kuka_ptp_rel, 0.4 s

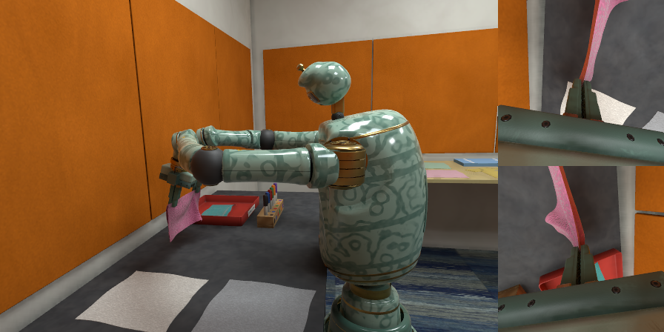R joints 102 20 -83 79 109 -108 2, 630 -97 200, 30 -1 -95, 95 0 30, 3. L joints 103 20 -84 79 109 -105 0, 629 91 201, 30 -1 -95, -95 2 -30, 3. Torso joints 256. Base. Camera 98 1038 493, 26 -95 -17, -96 -26 -5

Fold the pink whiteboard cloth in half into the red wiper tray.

R: GRIP(5.5)
L: GRIP(4.7)
